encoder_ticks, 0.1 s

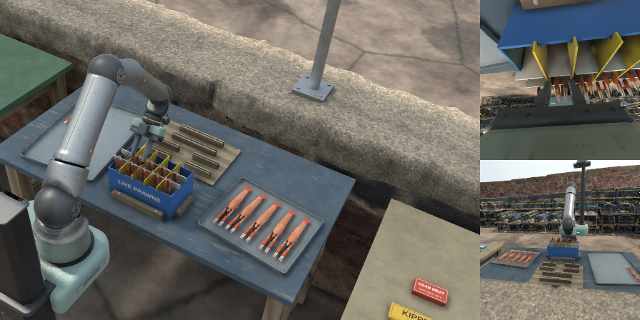R joints -11 47 -8 91 8 82 0, 471 52 156, -63 -1 -78, -1 -100 1, 36. Torso joints 581. Base. Camera -639 -761 1401, 69 27 -67, 45 -88 11
1921,2579,1952,3080,2137,2986,2049,36,581,0,0,2048

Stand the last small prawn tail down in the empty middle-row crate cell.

1921,2574,1951,3074,2136,2996,2050,36,582,0,0,2048
